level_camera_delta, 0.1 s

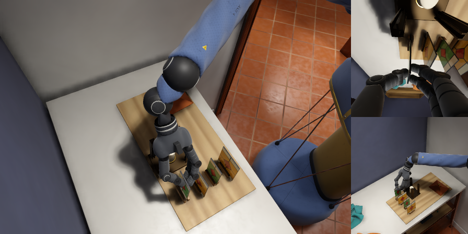R 68 799 274, 31 81 -49, 87 -3 50, 0, tips 0 -12 176, 15 9 177, -15 8 178. Base. Camera 960, 4 85 52, 100 -5 0

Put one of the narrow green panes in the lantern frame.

R500452500500500500500t500514494i500490495m500487494
